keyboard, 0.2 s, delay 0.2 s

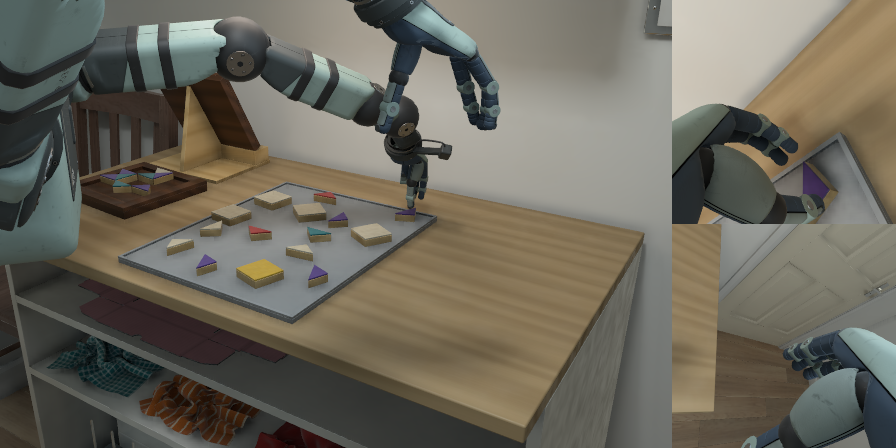R 94 162 660, 0 100 0, 96 0 30, 81, tips 13 -10 103, 18 89 104, 3 90 105, -11 90 102. L 148 447 1215, 0 100 0, -34 0 -94, 37, tips 12 -14 105, 20 -64 106, 5 -64 106, -8 -34 55. Base. Camera 499, 0 38 92, 100 0 0

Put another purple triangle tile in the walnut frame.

L> f8
